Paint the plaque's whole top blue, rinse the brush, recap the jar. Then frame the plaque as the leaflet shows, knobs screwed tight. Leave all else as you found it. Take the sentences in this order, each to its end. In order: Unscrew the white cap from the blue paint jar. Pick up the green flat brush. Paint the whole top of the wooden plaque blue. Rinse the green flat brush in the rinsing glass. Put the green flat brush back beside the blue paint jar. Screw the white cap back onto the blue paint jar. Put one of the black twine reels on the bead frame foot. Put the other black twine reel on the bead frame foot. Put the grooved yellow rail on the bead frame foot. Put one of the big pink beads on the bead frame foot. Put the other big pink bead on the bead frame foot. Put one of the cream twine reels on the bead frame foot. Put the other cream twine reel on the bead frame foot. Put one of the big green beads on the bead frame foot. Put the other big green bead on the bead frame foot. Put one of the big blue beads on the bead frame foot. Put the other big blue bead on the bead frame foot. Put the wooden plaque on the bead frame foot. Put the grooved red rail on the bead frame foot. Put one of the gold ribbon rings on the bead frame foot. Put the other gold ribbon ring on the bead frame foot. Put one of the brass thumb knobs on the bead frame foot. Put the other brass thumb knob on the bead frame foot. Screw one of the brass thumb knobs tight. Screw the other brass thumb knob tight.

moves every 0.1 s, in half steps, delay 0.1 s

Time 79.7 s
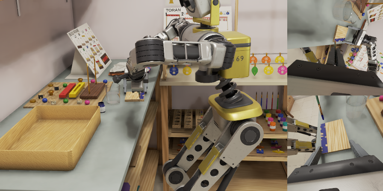C517 R485646711497567426400500504089e546577777 L490625663502564577502423564005e502563555

hold
hold
hold
hold
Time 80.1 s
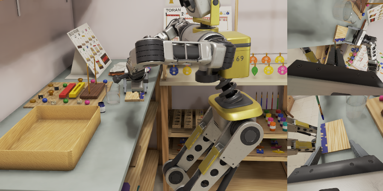C517 R485646711497567426400500504089e546577777 L490625663502564577502423564005e502563555

hold
hold
hold
hold
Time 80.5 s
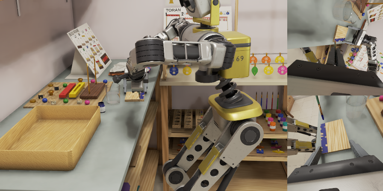C517 R485646711497567426400500504089e546577777 L490625663502564577502423564005e502563555

hold
hold
hold
hold
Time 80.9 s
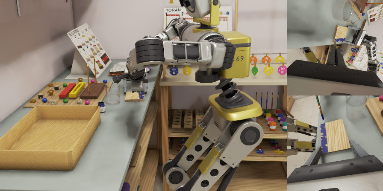C517 R485646711497567426400500504089e546577777 L490625663502564577502423564005e502563555

hold
hold
hold
hold
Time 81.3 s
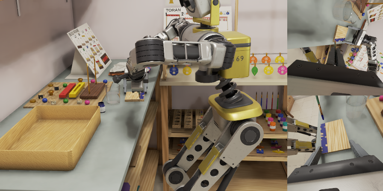C517 R485646711497567426400500504089e546577777 L490625663502564577502423564005e502563555

hold
hold
hold
hold
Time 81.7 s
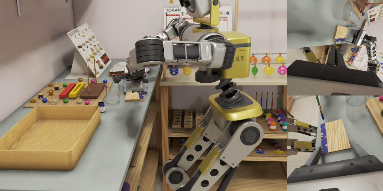C517 R485646711497567426400500504089e546577777 L490625663502564577502423564005e502563555

hold
hold
hold
hold
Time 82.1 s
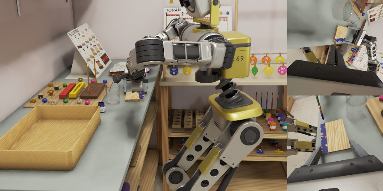C517 R485646711497567426400500504089e546577777 L490625663502564577502423564005e502563555

hold
hold
hold
hold
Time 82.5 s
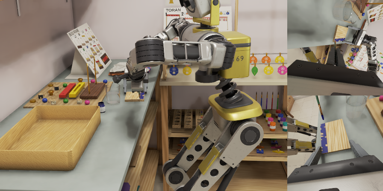C517 R485646711497567426400500504089e546577777 L490625663502564577502423564005e502563555

hold
hold
hold
hold
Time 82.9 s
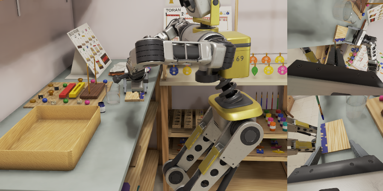C517 R485646711497567426400500504089e546577777 L490625663502564577502423564005e502563555

hold
hold
hold
hold
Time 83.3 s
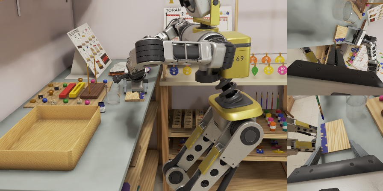C517 R485646711497567426400500504089e546577777 L490625663502564577502423564005e502563555

hold
L496486499497500500500
L487472496494500500500
L467466488483500501500
